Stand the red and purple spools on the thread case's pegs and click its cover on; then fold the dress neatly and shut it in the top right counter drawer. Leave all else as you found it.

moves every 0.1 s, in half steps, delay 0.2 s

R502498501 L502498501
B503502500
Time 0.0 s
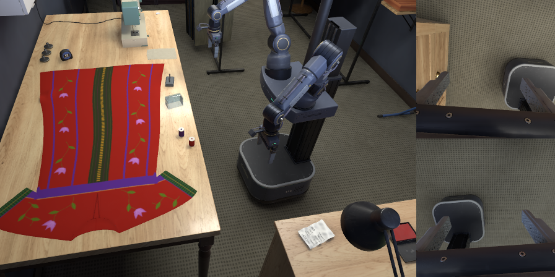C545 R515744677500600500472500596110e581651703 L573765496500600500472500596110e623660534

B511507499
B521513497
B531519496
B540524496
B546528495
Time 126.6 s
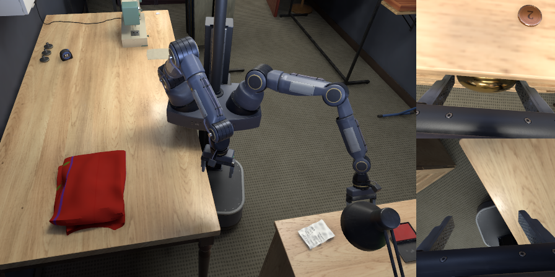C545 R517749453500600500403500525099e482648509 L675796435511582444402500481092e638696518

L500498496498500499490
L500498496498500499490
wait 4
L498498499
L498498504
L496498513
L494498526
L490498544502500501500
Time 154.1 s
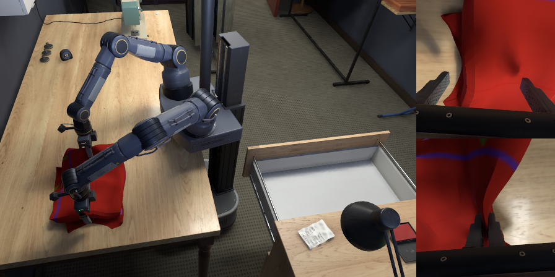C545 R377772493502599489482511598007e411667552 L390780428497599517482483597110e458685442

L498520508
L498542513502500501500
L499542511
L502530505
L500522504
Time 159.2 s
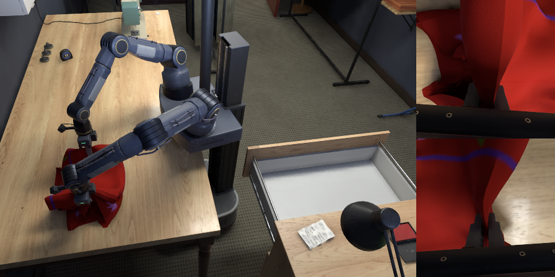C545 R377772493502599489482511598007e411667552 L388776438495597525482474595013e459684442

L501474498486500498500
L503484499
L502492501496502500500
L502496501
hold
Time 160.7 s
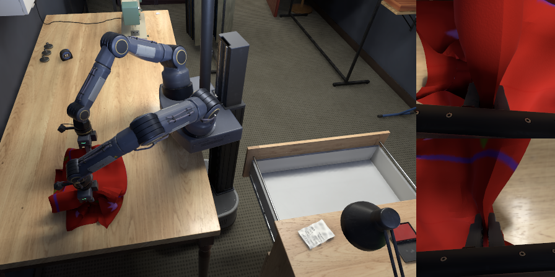C545 R377772493502599489482511598007e411667552 L389783443497598518482481597013e456682445

hold
hold
hold
L500494500500500500540
L502488486500500500540
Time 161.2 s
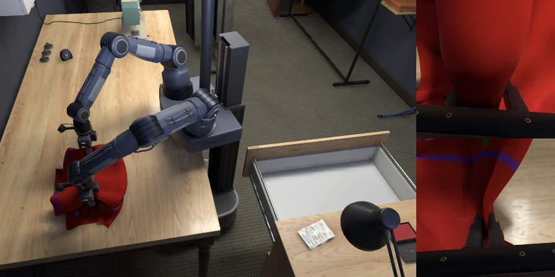C545 R377772493502599489482511598007e411667552 L389785444497598519482480596048e455684444

L508480470500500500540
L510474460500498500529
L508472460498496499500
L507472468496488498500
L506470474493480497500
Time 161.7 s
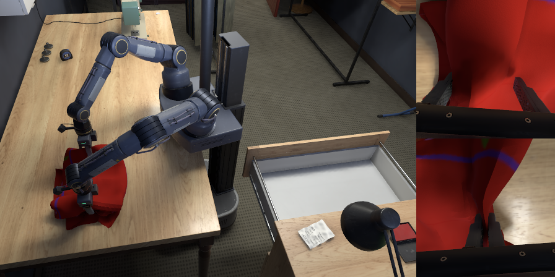C545 R377772493502599489482511598007e411667552 L390781437497598520481480596088e457683443

L502470481491472496500
L499472488489466495500
L500474491489464495500
L503472490489466495500
L503472490489466495500
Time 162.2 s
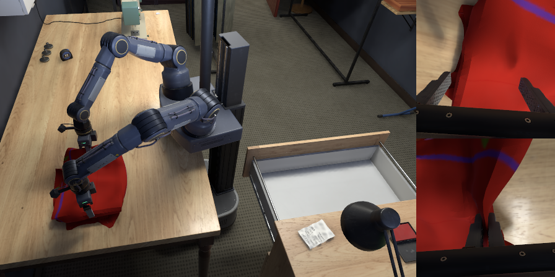C545 R377772493502599489482511598007e411667552 L390774431497599511457488590106e458678445

L500472491489464495483e490484515
L501478494490464493500e489492513
L501480494492464494500e489492513
L501486494495464497500e490494511
L500490496497464501500
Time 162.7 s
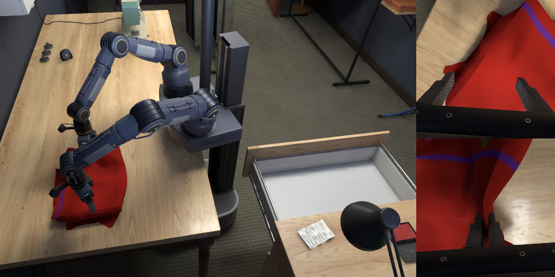C545 R377772493502599489482511598007e411667552 L390768428500600501430499571089e456672449

L502494496500464500500
L502496496500464500500
L503498499500464500500
L503496499500464500500
L502496496500464500500
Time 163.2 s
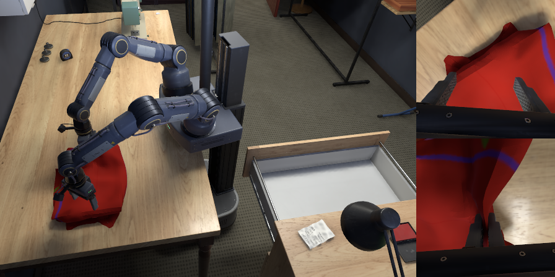C545 R377772493502599489482511598007e410667552 L390766426500600500409500543089e455670451

L501496498500464500500
L501496498498464499500
L501496498497462501500
L502496496499464502500
L502496496500466500500
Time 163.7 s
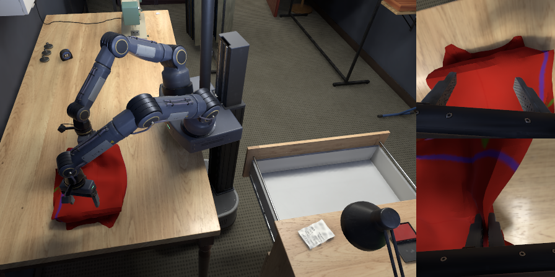C545 R377772493502599489482511598007e411667552 L390766425501600500400501509089e453669453

L503496499500472500500
L502498501500478500500
L502498501500488500500
L501498503500496500500
hold
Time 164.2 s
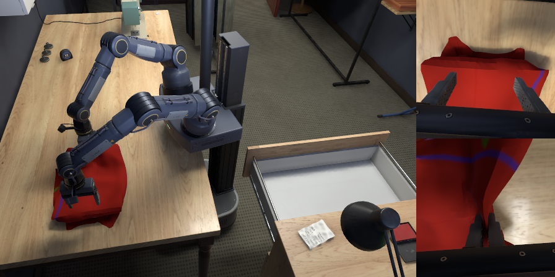C545 R377772493502599489482511598007e411667552 L391765423500600500402500482089e453669454

hold
L504524482
L505550462
L505568453
L502570459499502502500
L502570477
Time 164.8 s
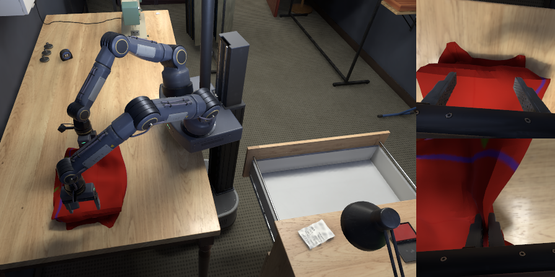C545 R377772493502599489482511598007e411667552 L391771419501600500402501481089e451674452

L502562496
L498540514
L496524527
L495510538
L494502539e493492510
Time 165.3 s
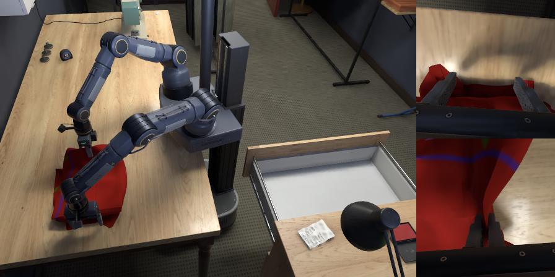C545 R377772493502599489482511598007e411667552 L391788414500600500402500482089e448687449

L494500535e495496506
L498506528
L499512515
L501514503
L503510499
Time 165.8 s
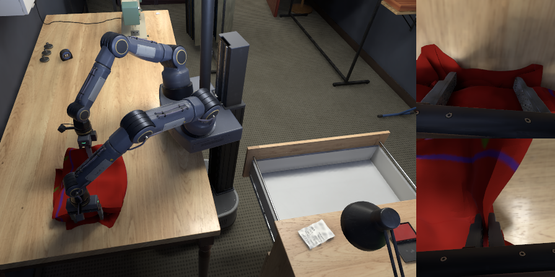C545 R377772493502599489482511598007e411667552 L389791423500600500402500482089e446685451

L502504501
hold
hold
L504506502500500500500
L504508502499500502490
hold
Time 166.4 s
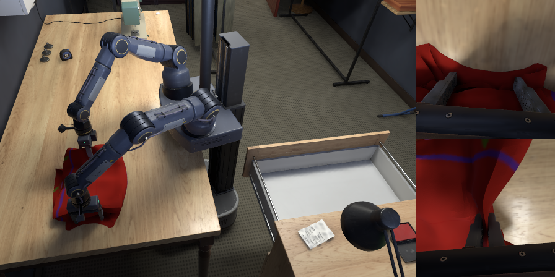C545 R377772493502599489482511598007e410667552 L389792423499600500402499482089e446686451

hold
hold
L504508502499500502493
hold
L504508502499500502490
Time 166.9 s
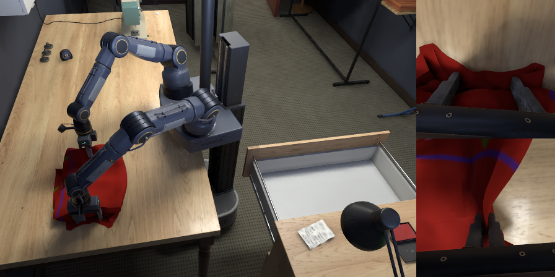C545 R377772493502599489482511598007e410667552 L389792423499600500402499482079e446686451

hold
L501508503499500502490
hold
L501508503499500502490
L502508501499500502490
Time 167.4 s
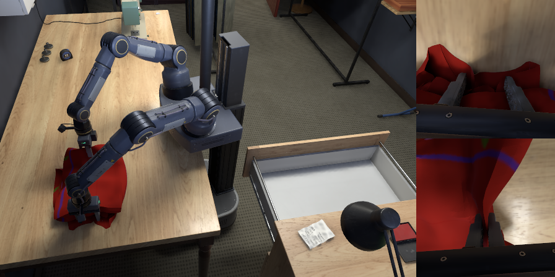C545 R377772493502599489482511598007e410667552 L389793423498600500402498482056e447686450

L504508502499500502490
L504508502498500504490
L505506504499500502490
L503508504499500502490
L501508503499500502490
